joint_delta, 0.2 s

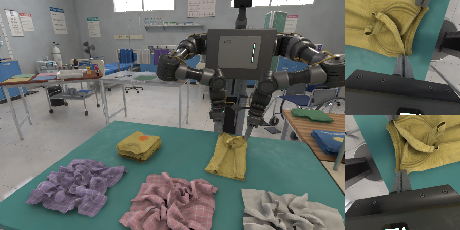R joints 78 13 -106 119 -69 -25 107, 368 -51 821, 5 18 -98, 100 -8 3, 2. L joints 80 18 -108 119 -66 -23 91, 387 78 821, 5 -18 -98, -100 8 -6, 2. Torso joints 751. Base. Camera 1306 -47 1277, -89 -25 -37, -27 96 0

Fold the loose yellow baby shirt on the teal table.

R518497493510507511513498 L509497503509492504515498 B500500500
